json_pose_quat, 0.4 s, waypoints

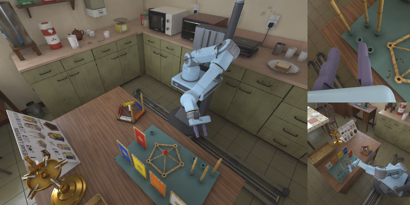R 587 425 203, 47 72 -52, 84 -55 -1, 32. Base. Camera 1034 595 843, -49 -54 -69, -72 69 -3
{"arm": {"position": [0.587, 0.425, 0.203], "rotation": [0.236, -0.767, -0.413, -0.431], "gripper": 0.032}, "base": [0.000, 0.000, 0.000]}

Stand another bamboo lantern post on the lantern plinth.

{"arm": {"position": [0.610, 0.532, 0.195], "rotation": [0.246, -0.754, -0.434, -0.427]}}
